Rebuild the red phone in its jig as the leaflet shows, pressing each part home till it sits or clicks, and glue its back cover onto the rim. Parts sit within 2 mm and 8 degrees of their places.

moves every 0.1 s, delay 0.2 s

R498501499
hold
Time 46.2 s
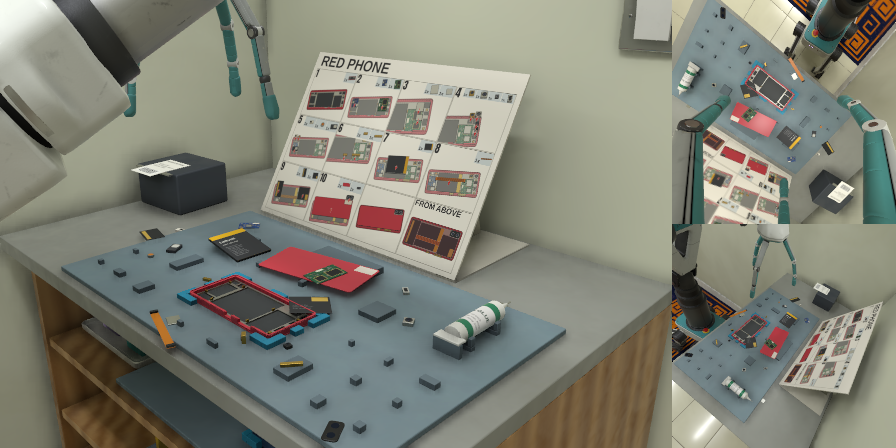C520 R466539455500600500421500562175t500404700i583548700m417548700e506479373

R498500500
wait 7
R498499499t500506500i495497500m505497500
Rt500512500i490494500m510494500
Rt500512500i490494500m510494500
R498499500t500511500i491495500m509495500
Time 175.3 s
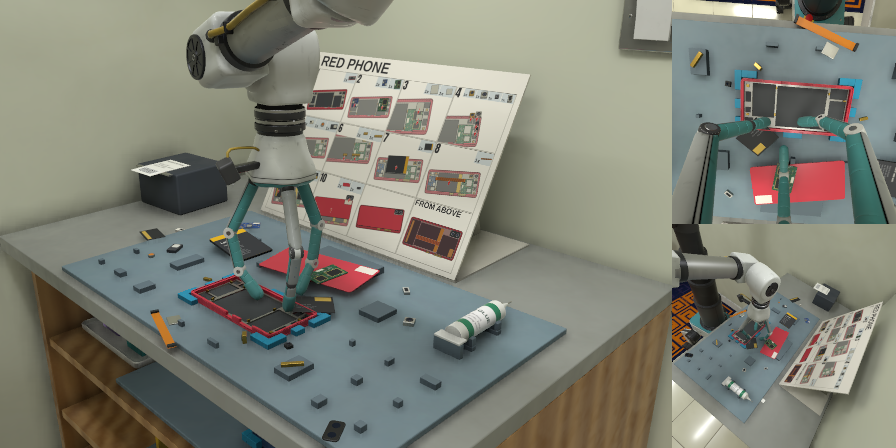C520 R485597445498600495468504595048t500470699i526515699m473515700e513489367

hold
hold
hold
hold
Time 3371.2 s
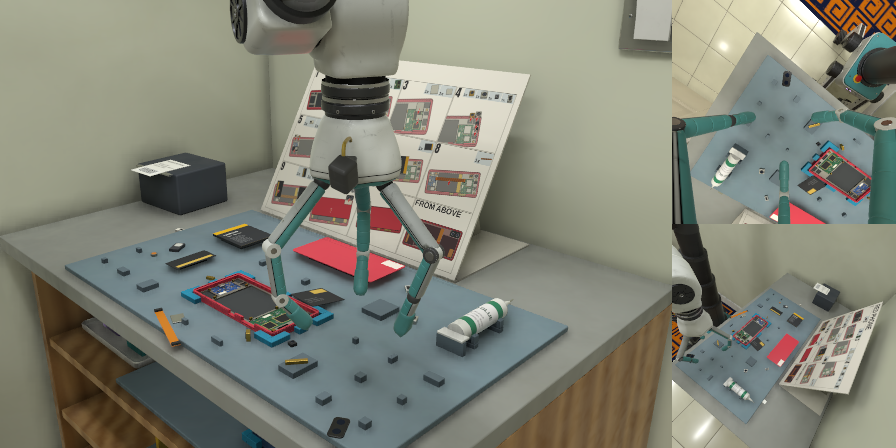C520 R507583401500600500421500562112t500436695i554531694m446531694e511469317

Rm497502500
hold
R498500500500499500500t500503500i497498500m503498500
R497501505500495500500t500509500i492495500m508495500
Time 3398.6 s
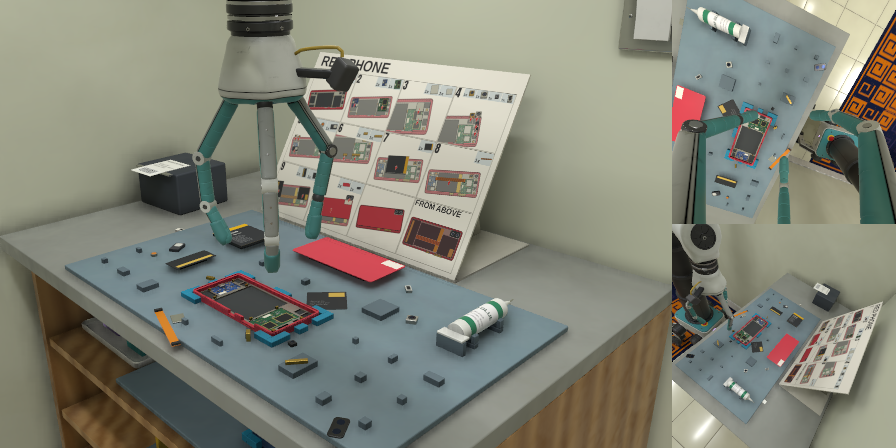C520 R484566409500600500421500439090t500449699i544525699m456525700e502468323

B427493500
B429493500
B432493500
B436494500
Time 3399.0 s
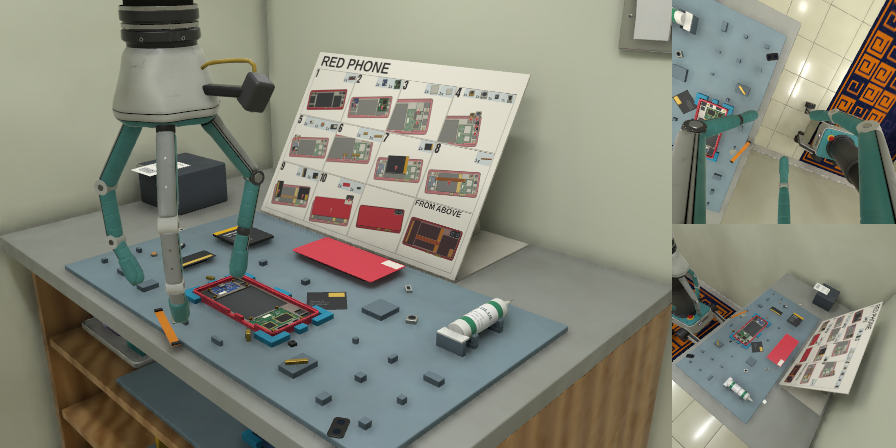C520 R468566384500600500421500439090t500449699i544525699m456525700e486468298

B441495500
B448495500
B455496500
B463496500
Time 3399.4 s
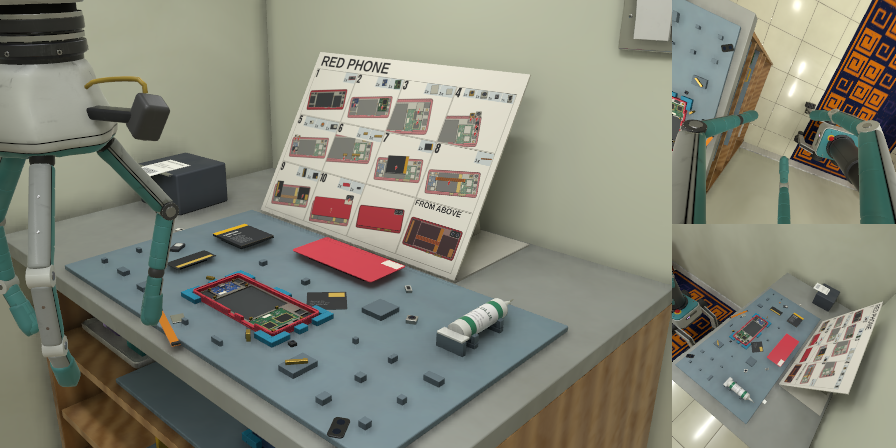C520 R454566362500600500421500438090t500449699i544525699m456525700e471468276

B473497500
B484499500
hold
hold
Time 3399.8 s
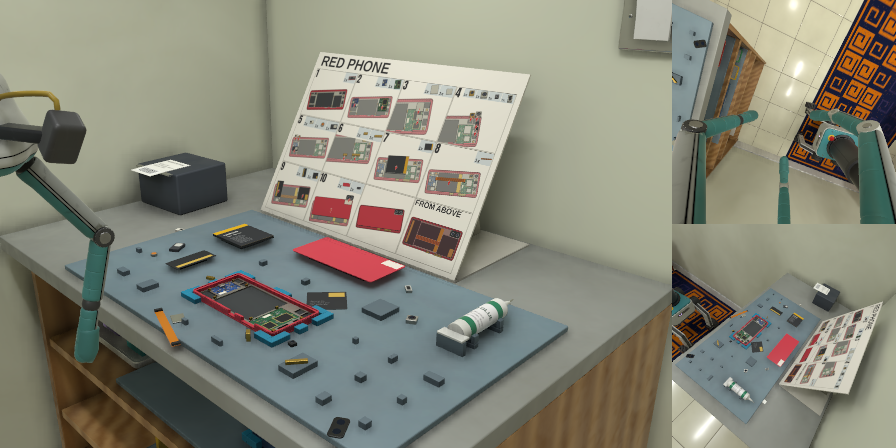C520 R447566350500600500421500439090t500449699i544525699m456525700e463469265

hold
hold
hold
hold
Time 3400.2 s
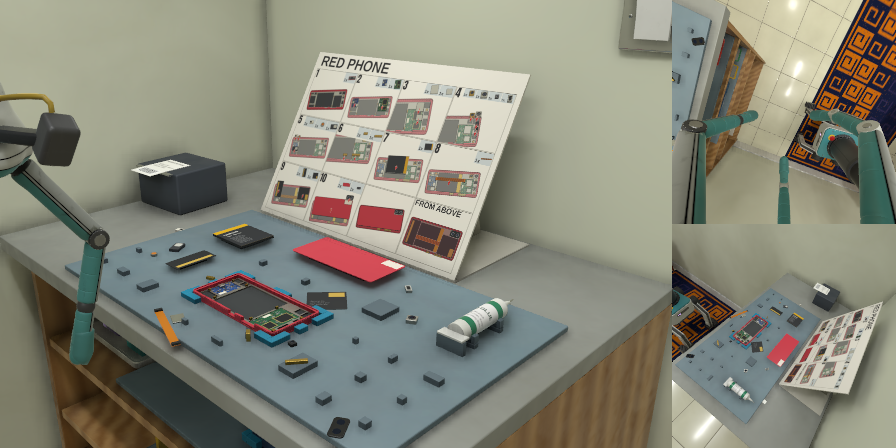C520 R446566351500600500421500438090t500449699i544525699m456525700e462469265

hold
hold
hold
R498503500e499506492
R498507500e499513491
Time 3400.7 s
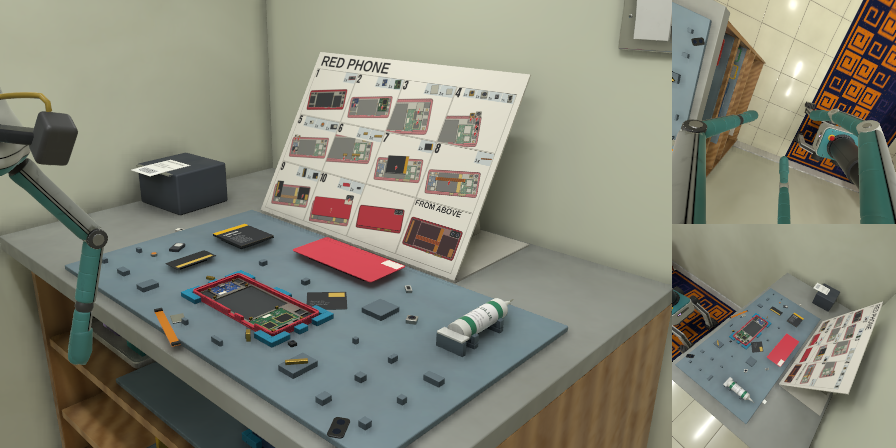C520 R446566351500600500421500438090t500449699i544525699m456525700e462469265

R498512499e499519490
R498517499e499523490
R498520500e499527491
R498524500e499531491
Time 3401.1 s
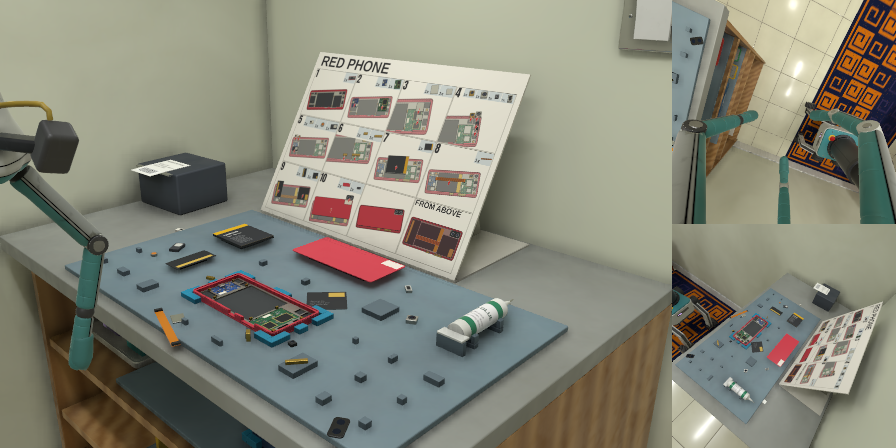C520 R446568350500600500421500438090t500449699i544525699m456525700e462472264

R498528500e499535492
R499531500e499537492
R498535500e499538492
R498537500e499539493
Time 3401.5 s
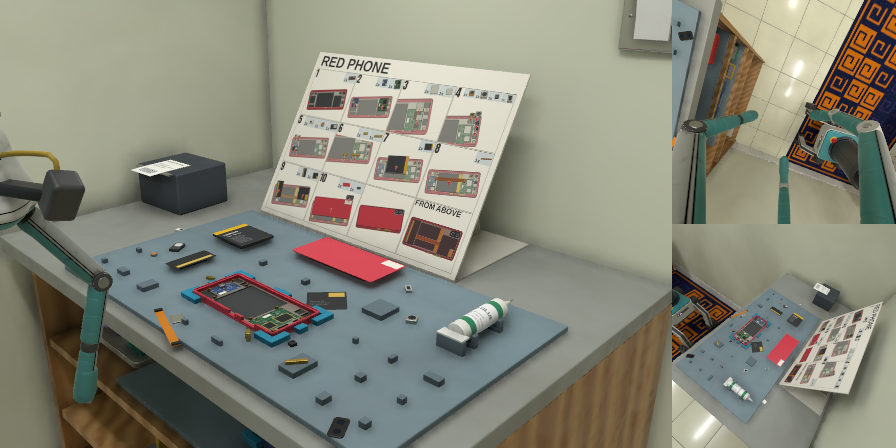C520 R446575350500600500421500438090t500449699i544525699m456525700e462482264

R498536500e499537493
R498532500e499534493
R498526500e500529493
R498525500e500528493
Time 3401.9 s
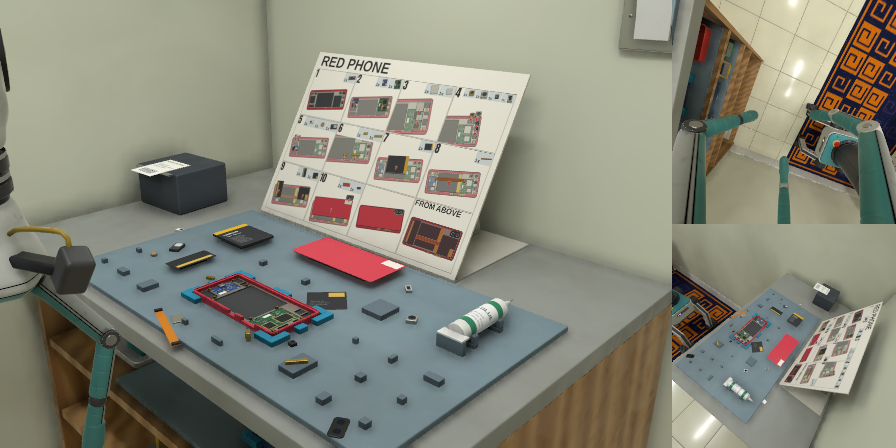C520 R446587350500600500421500438090t500449699i544525699m456525700e461495263

R498525500e501527493
R499527500e501529494
R498528500e501530494
R498527500e501530494
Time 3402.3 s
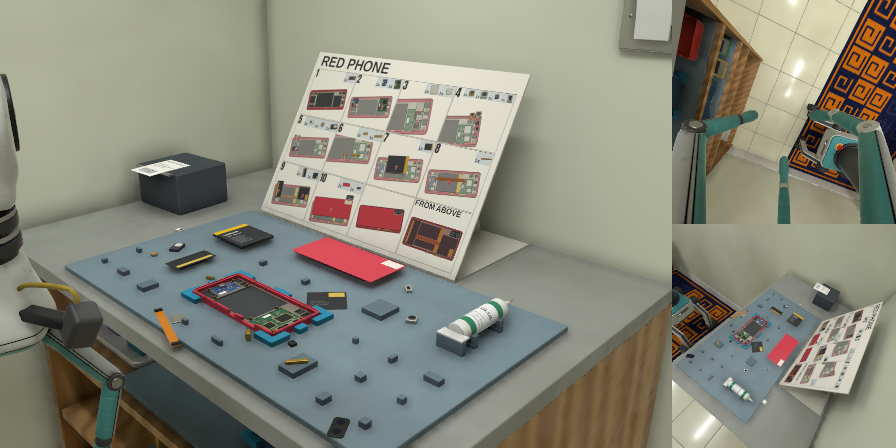C520 R446596350500600500421500438090t500449699i544525699m456525700e461505263

R498526500e501529494
R498526500e502528494
R498528499e502530494
R498529499e502531494
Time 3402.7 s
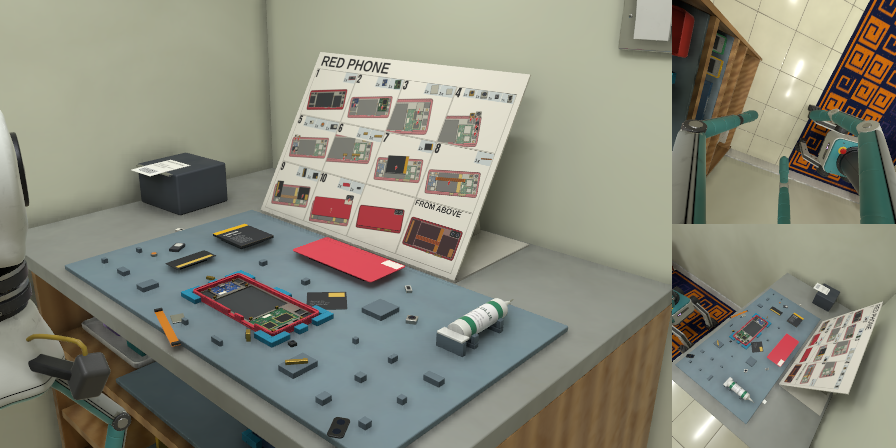C520 R446605350500600500421500438090t500449699i544525699m456525700e462515263

R498528499e502531494
R499529500e502531495
R499529500499500500500e503531495
R499530500e503532495
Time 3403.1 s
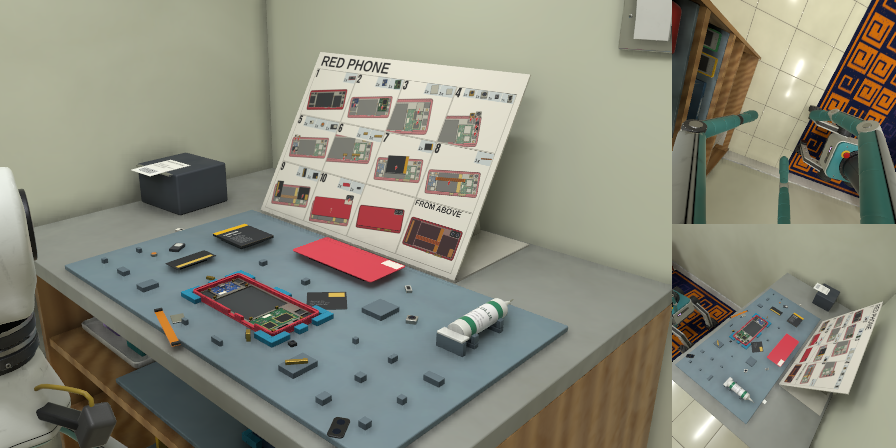C520 R446614350500600500421500438090t500449699i544525699m456525700e463525263

R498529500e503531495
R498528500500500500500e503530494
R498527500e503529494
R498526500e504528494
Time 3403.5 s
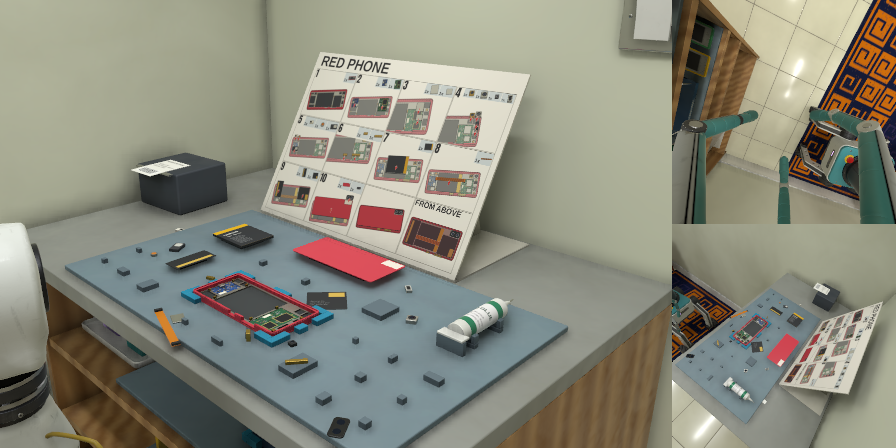C520 R446624350500600499421499438090t500449699i544525699m456525700e463536263

R498527500e504529495
R498527500e504529495
R499528500e504530495
R499527500e504530495
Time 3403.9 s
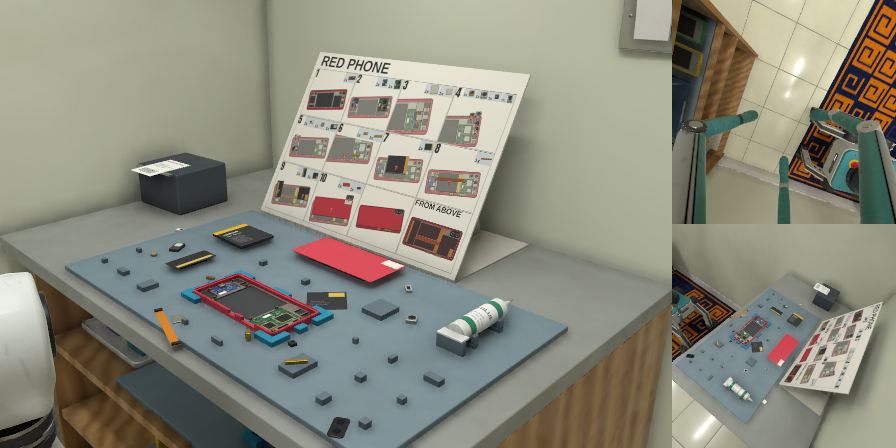C520 R446633350500600499421499438090t500449699i544525699m456525700e465546263

R498528500e504530495
R498526500e504528495
R498525500e504527495
R498524500e505527495
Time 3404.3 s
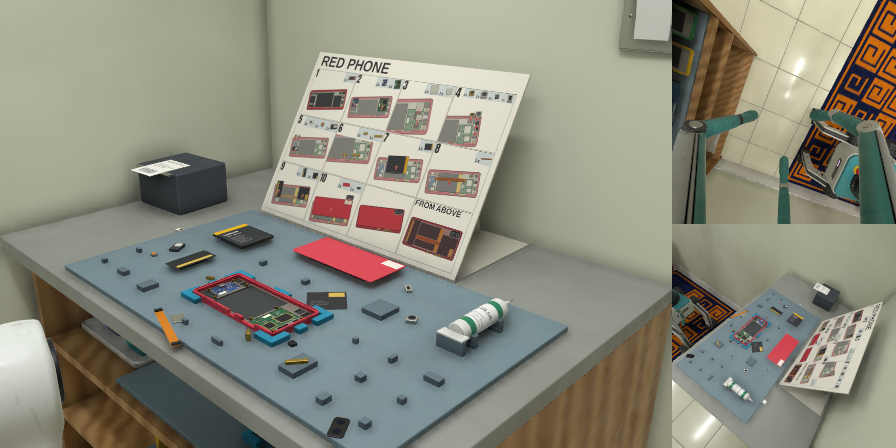C520 R446642350500600499421499438090t500449699i544525699m456525700e466557263

R499527500e505529495
R499527500e505529495
R499527500e505529495
R498526500e505529495
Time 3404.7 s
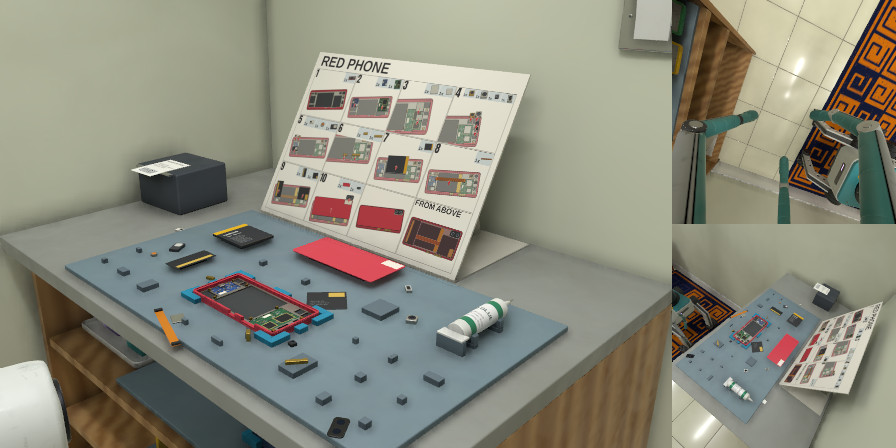C520 R445650350500600500421499438090t500449699i544525699m456525700e468567263

R498526500e505530496
R499525500e505529495
R499522500e505527495
R499518500e505524495
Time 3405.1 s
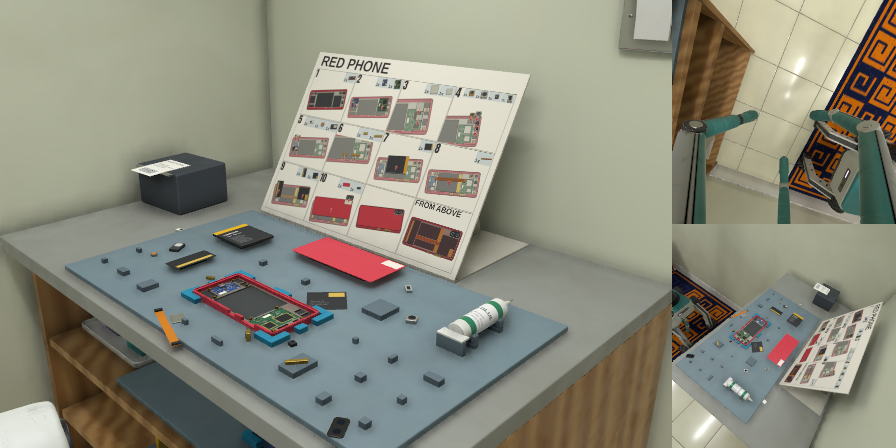C520 R446659350500600500421499438090t500449699i544525699m456525700e470577264

R499513501e503519495
R499509501e502513494
R499504501501500499500e500506494
R498502500e499502493
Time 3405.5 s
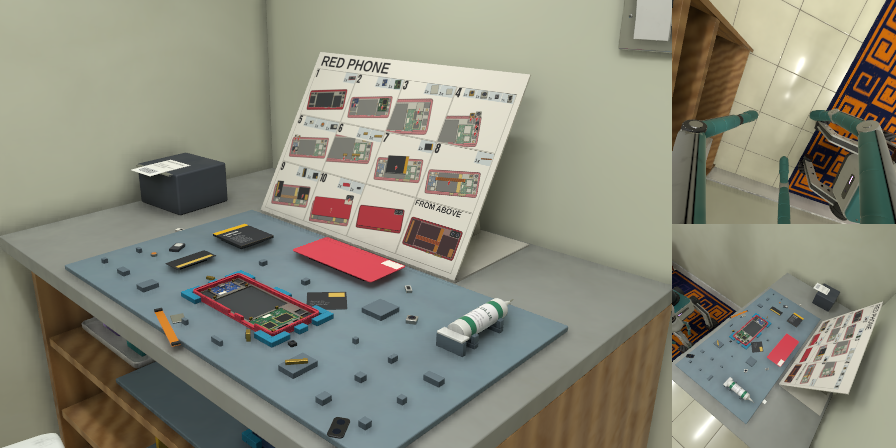C520 R446665350500600500421499438090t500449699i544525699m456525700e471586264

hold
hold
hold
hold
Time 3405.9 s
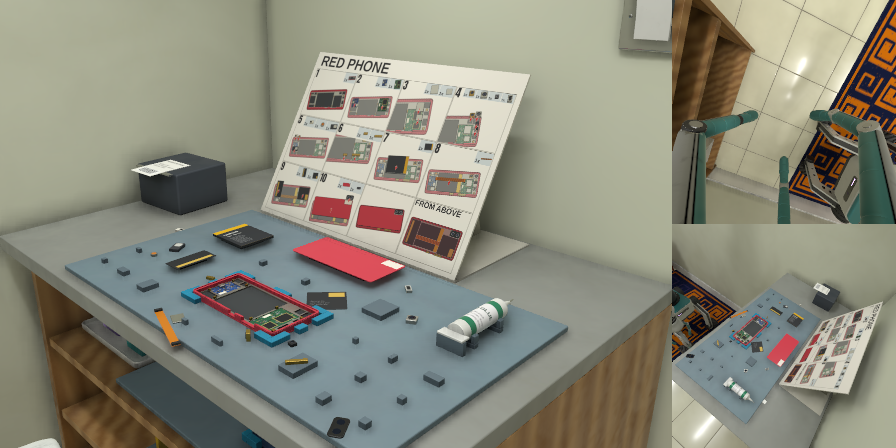C520 R446666350501600501421501439090t500449699i544525699m456525700e472589264

R505502496500505500500t500496500i504502500m496502500
R514503491500510500500t500491500i508505500m492505500
R530505482500520500500t500486500i512507500m488507500
R542507475500528501500t500484500i514508500m486508500
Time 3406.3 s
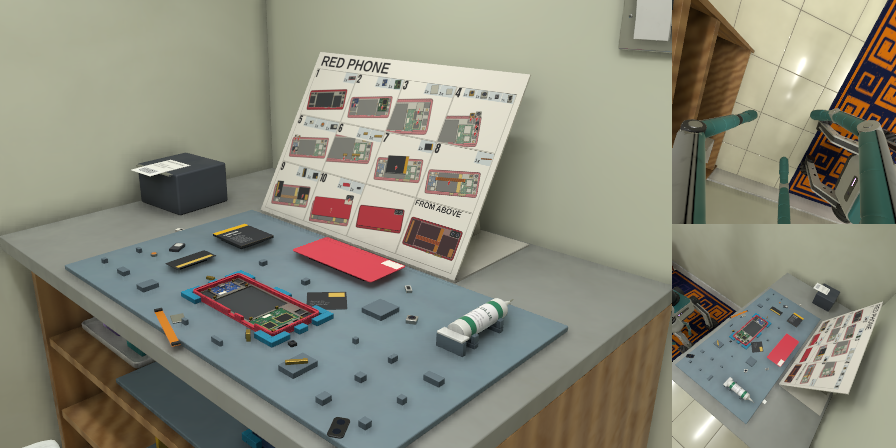C520 R447666350501600501420501440095t500446699i546527699m453527700e471589263

R553508469500535500500t500484500i515508500m485508500
R557508466500538500500t500486500i513508500m487508500
R560508465500540500500t500491500
R560508464500540500500
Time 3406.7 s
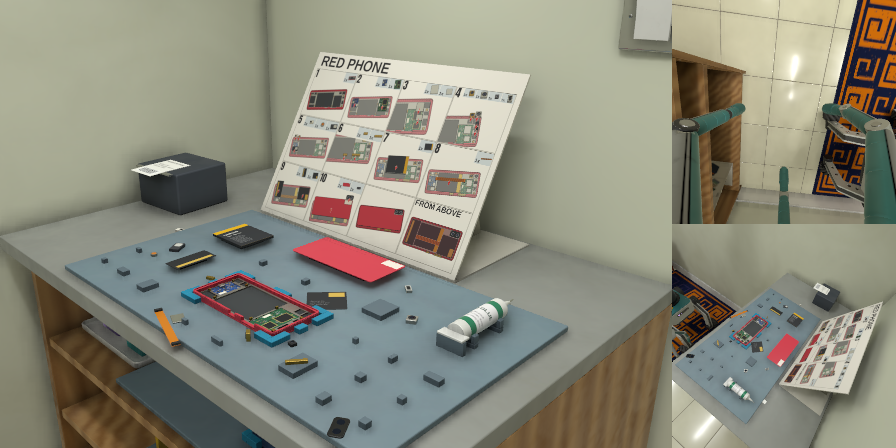C520 R461668342500600500405500469137t500425700i565537700m435537700e470582254

R561508464500541500500
R560508464500540500500
R560507465500540500500
R560508465500540499500
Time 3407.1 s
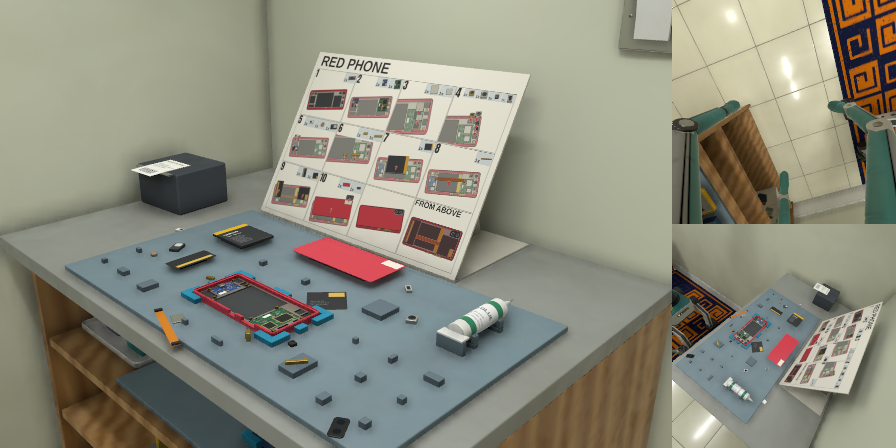C520 R482671330500600500401500515149t500419700i570541700m430541700e468573243

R560508465500540499500
R560508465500540499500
R558507465500539500500
R555507466500537500500
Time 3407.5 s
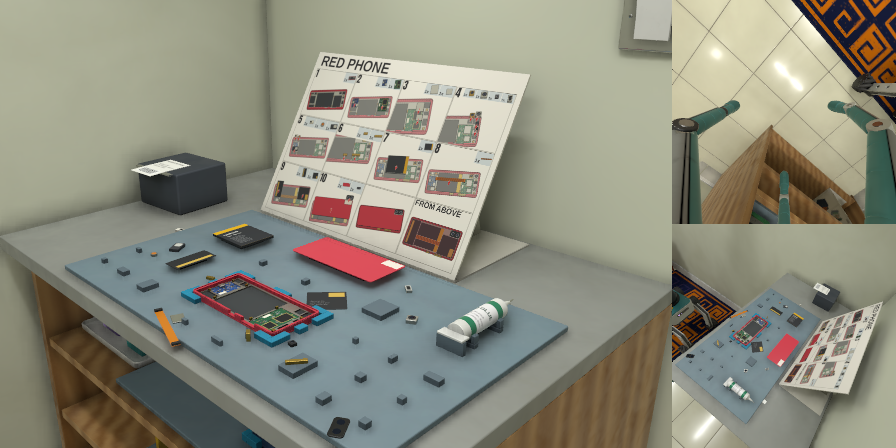C520 R502673319500600500418500558149t500419700i570541700m430541700e466567239

R548506471500533499500
R539505477500527499500
R528504483499519499500
R519502488499513499500
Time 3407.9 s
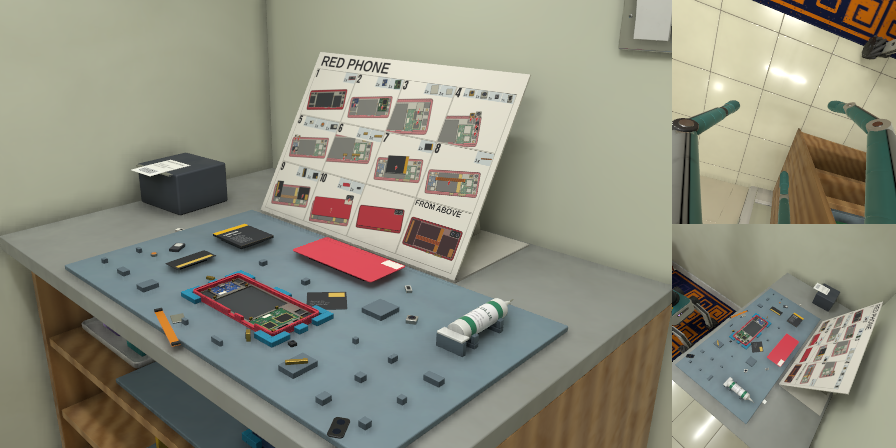C520 R521676308500600501449499586149t500419700i570541700m430541700e466567239

R510501494
R504500497500504500500
hold
hold
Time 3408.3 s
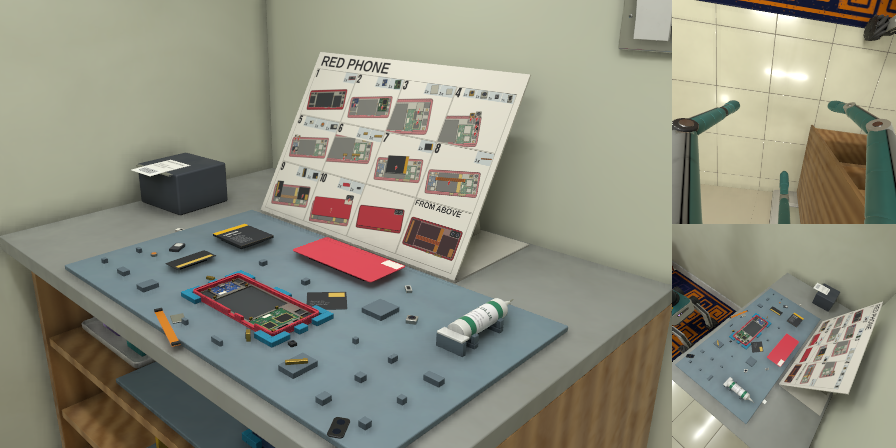C520 R527677304500600500462500593149t500419700i570541700m430541700e467569240

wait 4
R499499501
hold
hold
hold
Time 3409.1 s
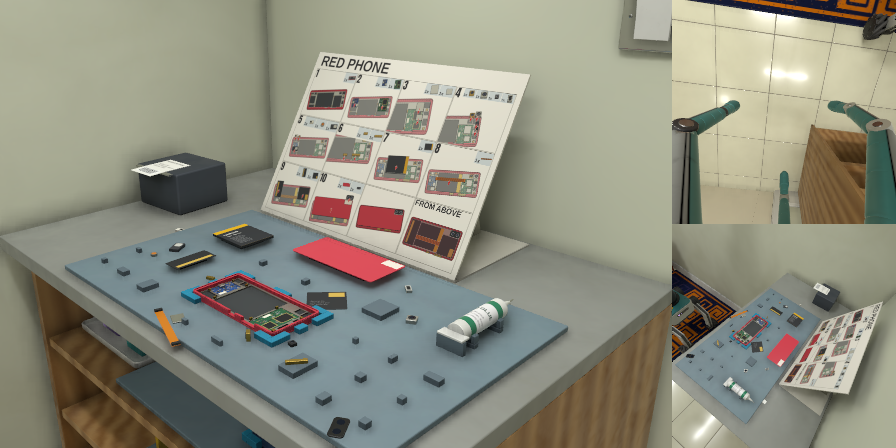C520 R528677304500600500463500593149t500419700i570541700m430541700e467569240

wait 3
Re501515506
Re500520506
R498500500e498525505
Re498525505
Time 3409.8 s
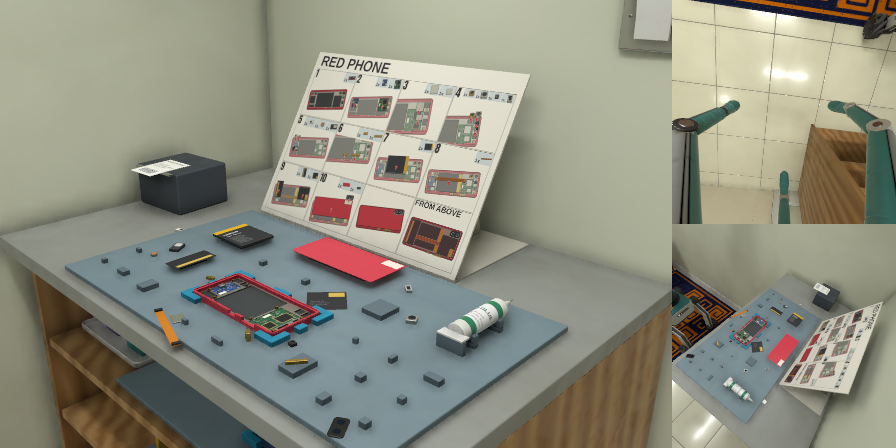C520 R528676305500600500463500593149t500419700i570541700m430541700e467569240

R498500500500500499500e497526504
Re497529505
Re495532505
R499499499e494536506
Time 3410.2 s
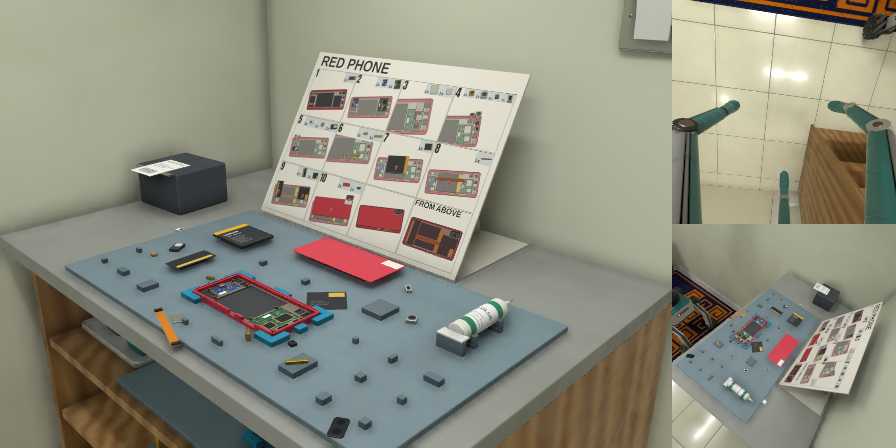C520 R527677305500600500463500593149t500419700i570541700m430541700e466573240

Re493539507
Re492542508
R496498500t500505500i496497500m503498500e490541506
R490494504502500498500t500510500i491495500m508495500e490530501
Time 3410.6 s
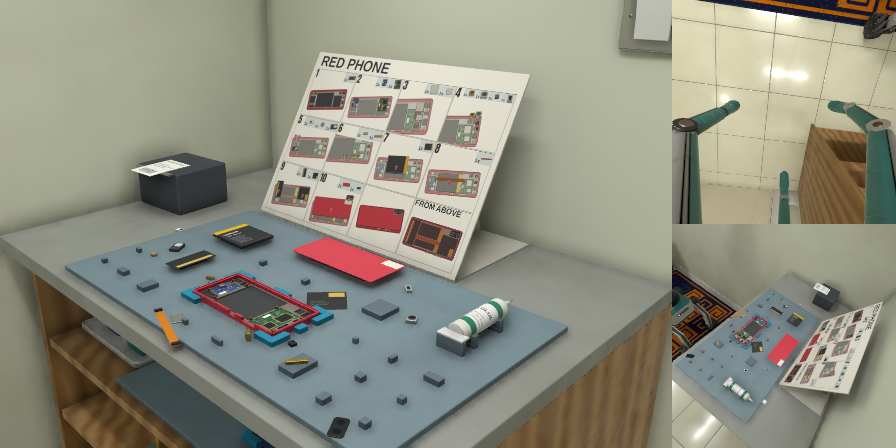C520 R527677305500600500463500593149t500419700i570541700m430541700e464579239

R483489509504500496500t500511500i490494500m509494500e490513492
R476483513507500494500t500505500i500499500m502498500
R469480516508501493500t500505500i494496500m505497500
R465478520509500493500t500502500i497498500m502499500e490483479
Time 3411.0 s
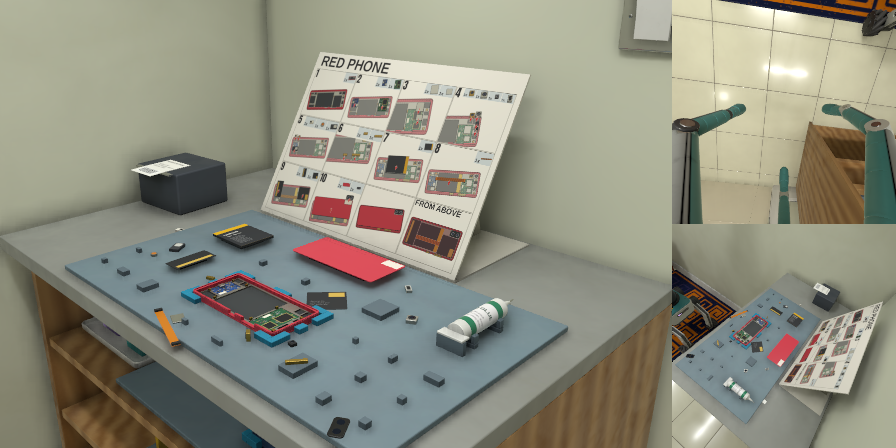C520 R525675307502600503463498593128t500430700i561535700m438536700e461586237

R463478524510500493500t500503500i496498500m504498500e485499481
R462478526511500492500t500503500i497499500m504498500e479517482
R460476529512500492500t500501500i499500500m501500500
R457474531512500491500m501500500
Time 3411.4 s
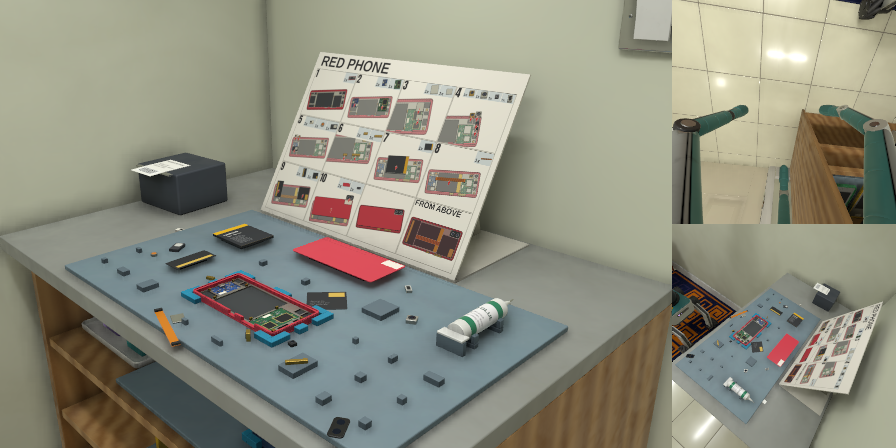C520 R515668315511599513462492592122t500433700i558533700m441534700e457580229

R457475534511499491500
R458477536511499491500
R460480538510500492500i501500500
R461482540510500493500
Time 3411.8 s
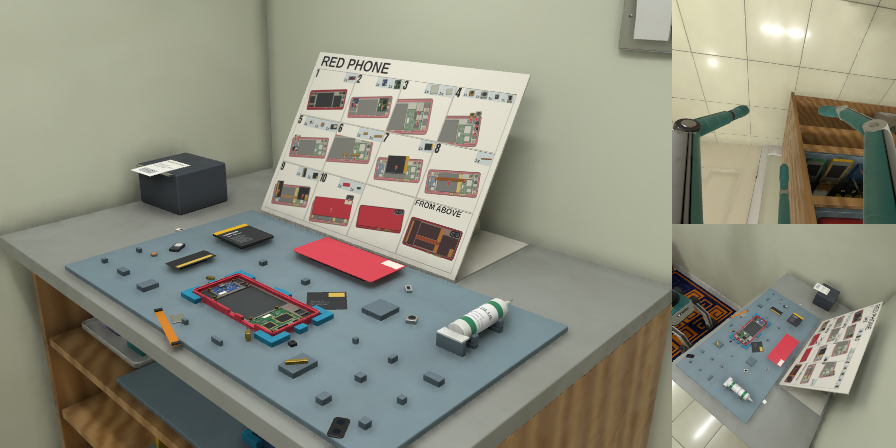C520 R502659326521594526461484591119t500434700i557533700m443533700e448589224

R461483541509500493500
R462483541509499493500
R462483541509499493500
R464484540509500493500
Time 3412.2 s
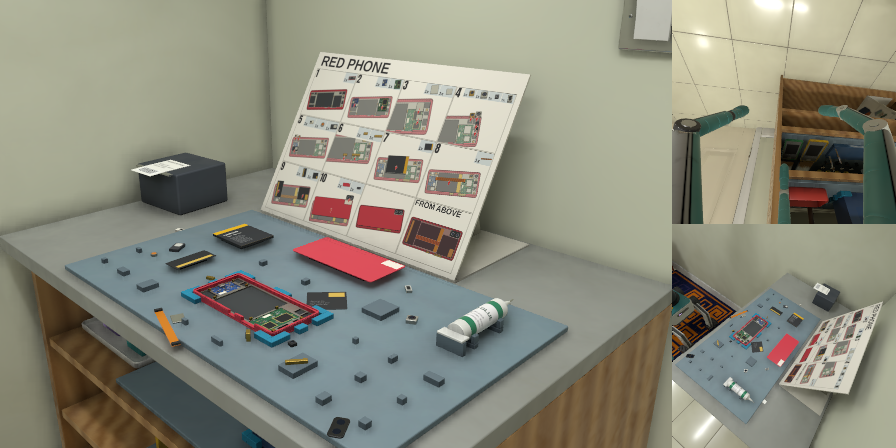C520 R490652340529589536460477589120t500433700i557533700m443533700e447592224

R472487534508500495500e522478512
R481492524506500497500e536433510
R492495511504500498500e542393510
R494497506502500498500e541371527
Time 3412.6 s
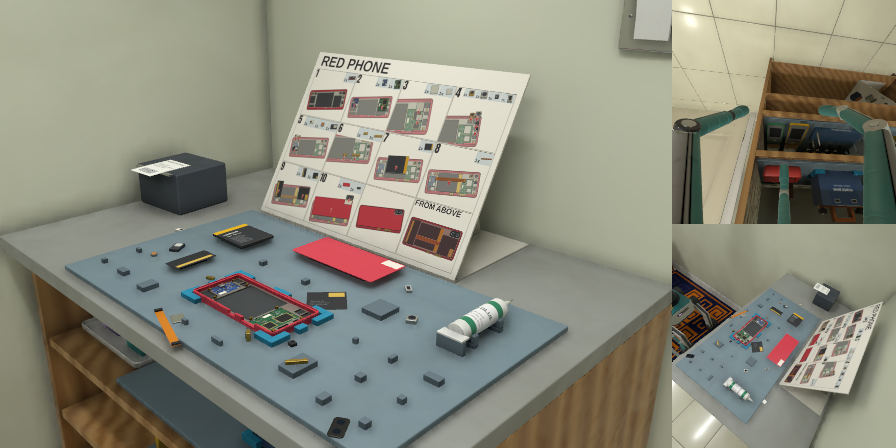C520 R480647352536582544458472586120t500434700i557533700m443533700e451594230

R488499509501499500500
R484501514501498500500e527422542
R484502515e517457532
R486498511502499499500e510471524
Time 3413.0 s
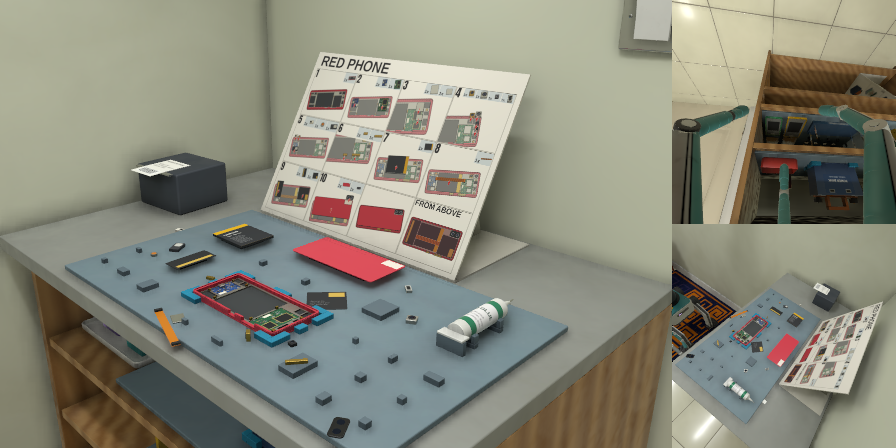C520 R479645354538580546458471586120t500433700i557533700m443533700e465557236

R490499509502500499500e506487514
R488496514503500498500e508473531
R482493521504500497500e511449560
R480492522504500496500e509442572
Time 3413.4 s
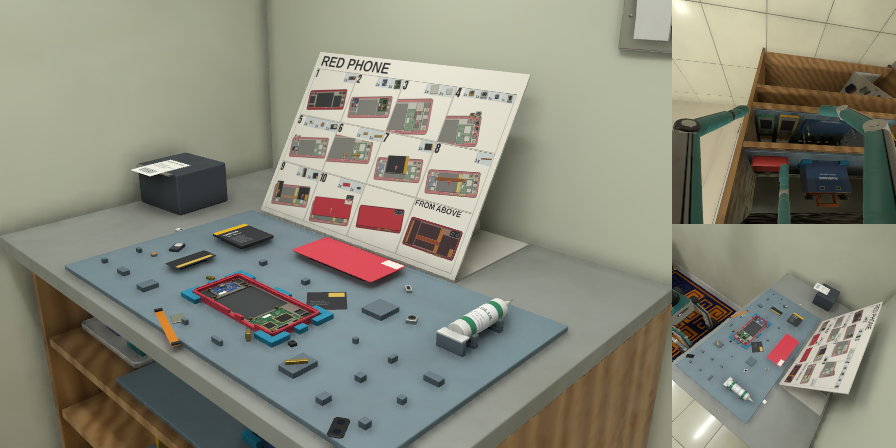C520 R474644359538579548456469585120t500433700i557533700m443533700e470544248

R481494519504499497500e503451564
R487497511e499471537
Re498488513
hold
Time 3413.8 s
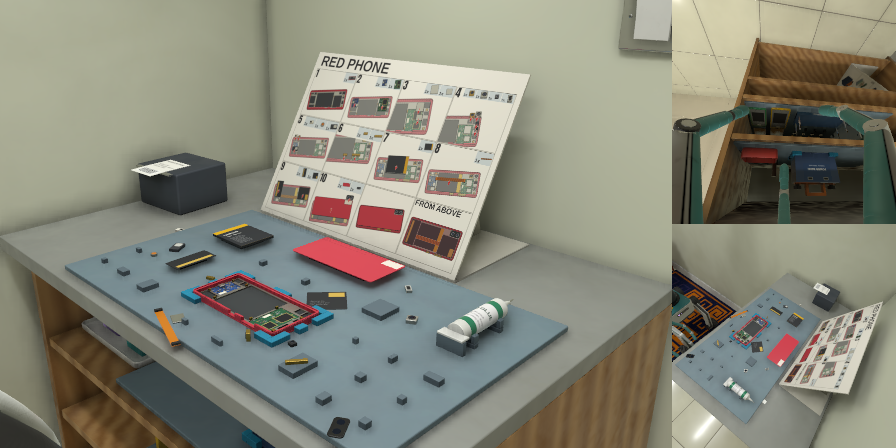C520 R469641365541575552455467583120t500433700i557533700m443533700e473526271

R499500501
hold
hold
hold
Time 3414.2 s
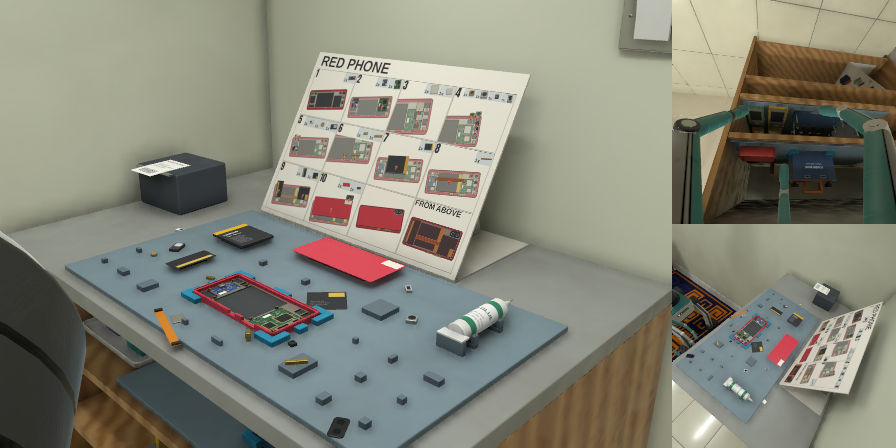C520 R468641366541574553455467583120t500433700i557533700m443533700e473522276

R496502498496498500500t500503500i497499500m503498500e497491504
R493504496492495501500t500509500i492496500m507495500e492477516
R489506492485490502500t500512500i490494500m510494500e484460529
R486508488479486503500t500512500i490494500m510494500e478454536
R484510485475483505500t500512500i490494500m510494500e476457534
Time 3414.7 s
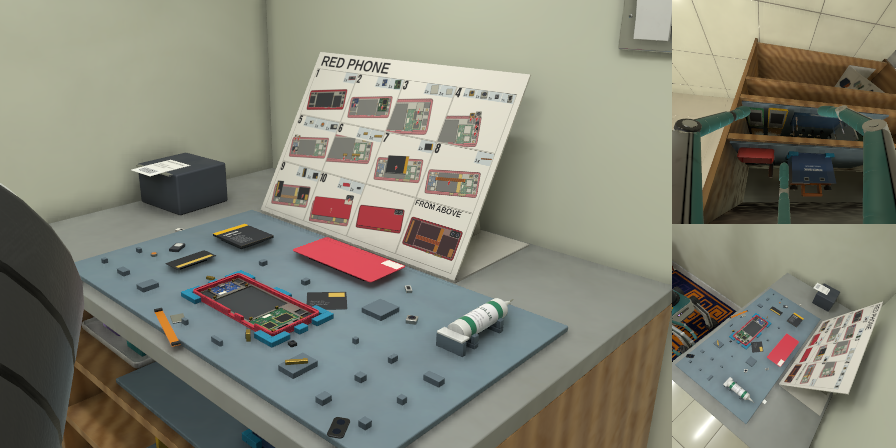C520 R467642366540576551453469583112t500438700i554531700m446531700e472519280

R483511484474481506500t500512500i490494500m510494500e477464532
R483512484475480508500t500503500i496498500m504498500e480474529
R483512485476479508500t500505499i494497499m506497499e487485523
R484512486477479509500t500503500i497498500m503498500e496497514
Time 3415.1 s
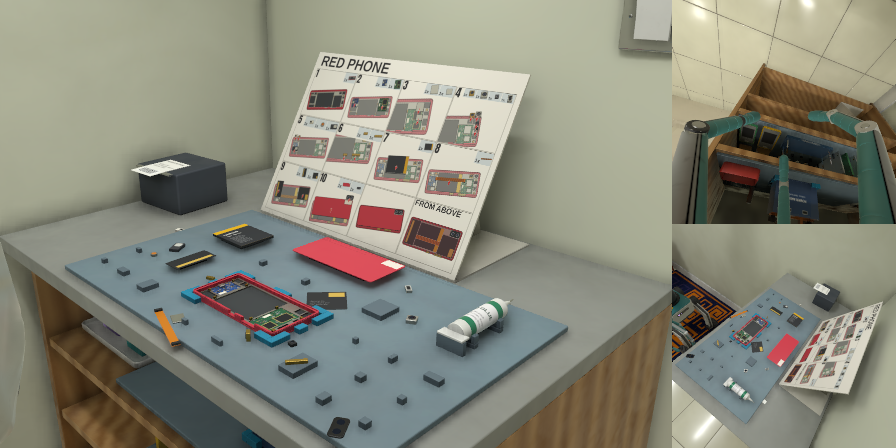C520 R462646360528589536439487579080t500455700i541523700m459523700e463503293

R484512487479479510500t500505499i495497499m505497499e503506509
R485511487481481511500t500500501i500500501m500500501e506510508
R485511488484483510500t500499500m499501500e507511510
R487509490488487508500i501501500e507512509
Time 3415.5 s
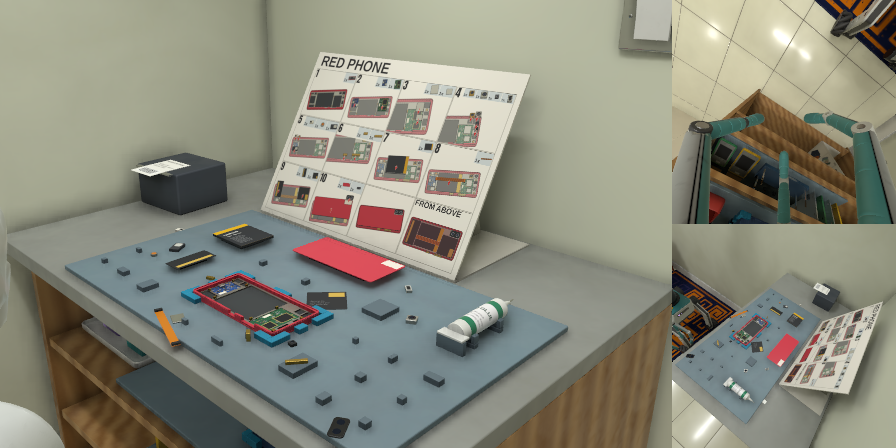C520 R456650354513598516423500563069t500459699i535520699m465520699e459498299

R490506493492490506500e505509508
R494504495495494503500e504507505
hold
hold
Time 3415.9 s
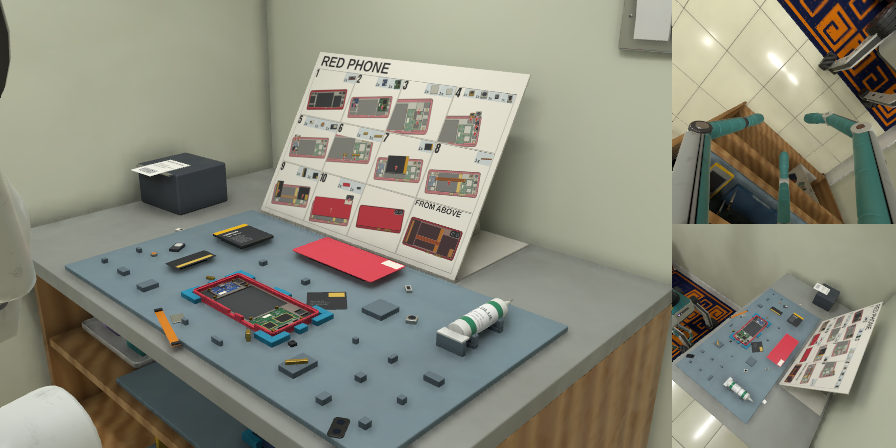C520 R452653350501600502413500549070t500458699i536521699m464521699e461501302

hold
hold
R498500500
R498497500e503502497
R499493500e503499495
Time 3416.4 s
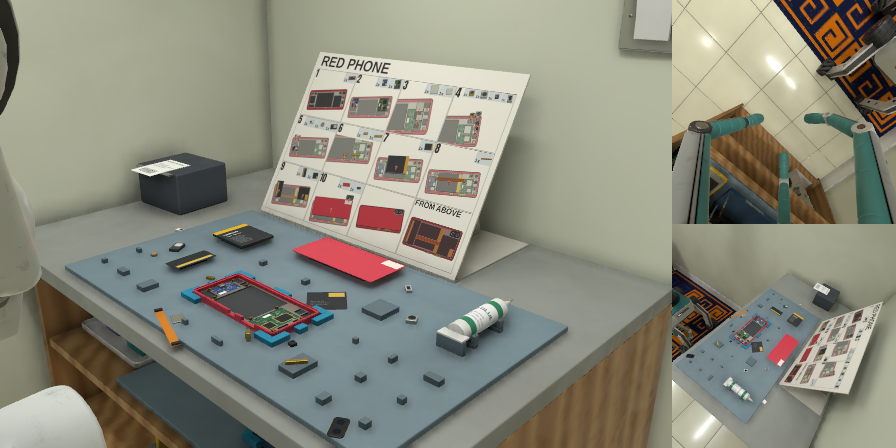C520 R451654349500600500412500547070t500458699i536521699m464521699e460501303

R499488500e502495493
R498484500e501492493
R498481500e499488493
R498477500501500499500e498485491
